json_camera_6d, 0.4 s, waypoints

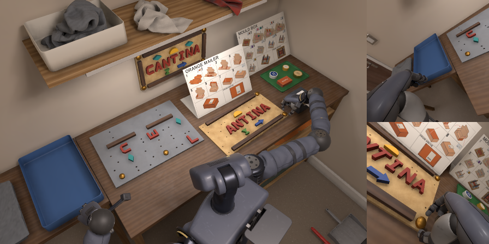R 587 -63 1598, 2 66 75, -60 -60 54, 20, tips 16 22 124, 15 70 125, 7 44 66, -10 42 58, -22 41 53. L -297 353 1014, 3 65 76, 74 50 -45, 96, tips 15 12 123, 21 -106 124, 4 -106 125, -13 -107 122, -28 -104 102. Base. Camera 1246, -3 -64 -76
{"right": {"position": [0.587, -0.063, 1.598], "rotation": [-0.803, 0.461, -0.378, -0.596, -0.597, 0.538], "gripper": 0.020, "thumb": [0.016, 0.022, 0.124], "index": [0.015, 0.070, 0.125], "middle": [0.007, 0.044, 0.066], "ring": [-0.010, 0.042, 0.058], "little": [-0.022, 0.041, 0.053]}, "left": {"position": [-0.297, 0.353, 1.014], "rotation": [0.672, -0.579, 0.462, 0.740, 0.499, -0.451], "gripper": 0.096, "thumb": [0.015, 0.012, 0.123], "index": [0.021, -0.106, 0.124], "middle": [0.004, -0.106, 0.125], "ring": [-0.013, -0.107, 0.122], "little": [-0.028, -0.104, 0.102]}, "base": [0.000, 0.000, 0.000]}

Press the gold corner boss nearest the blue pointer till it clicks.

{"right": {"position": [0.600, -0.045, 1.597], "rotation": [-0.803, 0.464, -0.375, -0.596, -0.602, 0.532], "gripper": 0.019, "thumb": [0.015, 0.023, 0.124], "index": [0.015, 0.070, 0.125], "middle": [0.006, 0.044, 0.073], "ring": [-0.010, 0.041, 0.065], "little": [-0.022, 0.040, 0.057]}, "left": {"position": [-0.297, 0.353, 1.014], "rotation": [0.672, -0.579, 0.462, 0.740, 0.499, -0.451], "gripper": 0.096, "thumb": [0.015, 0.012, 0.123], "index": [0.021, -0.106, 0.124], "middle": [0.004, -0.106, 0.125], "ring": [-0.013, -0.107, 0.122], "little": [-0.028, -0.104, 0.102]}, "base": [0.000, 0.000, 0.000]}
